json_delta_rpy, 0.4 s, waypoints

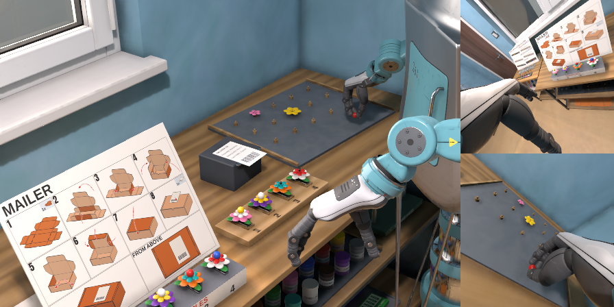R 104 -532 57, 0 0 -100, 46 -89 0, 7, tips 15 35 124, 24 58 125, 7 57 125. L 408 387 294, 0 1 -100, -99 12 0, 96, tips 15 12 123, 21 -106 124, 4 -106 125. Base. Camera 654 1257 971, -9 -87 -49, -99 13 -4

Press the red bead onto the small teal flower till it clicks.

{"right": {"position": {"x": 96.9, "y": 114.7, "z": 13.6}, "rotation": {"roll": 0.0, "pitch": -0.2, "yaw": 9.2}, "grip": 0.00, "thumb": {"thumb_x": 0.1, "thumb_y": 5.8, "thumb_z": -1.8}, "index": {"index_x": -0.6, "index_y": -3.0, "index_z": -1.0}, "middle": {"middle_x": -0.2, "middle_y": -2.4, "middle_z": -1.0}}, "left": {"position": {"x": 0.0, "y": 0.2, "z": -0.2}}, "base": {"forward": 0.1, "left": 0.1, "turn_left": 0.0}}
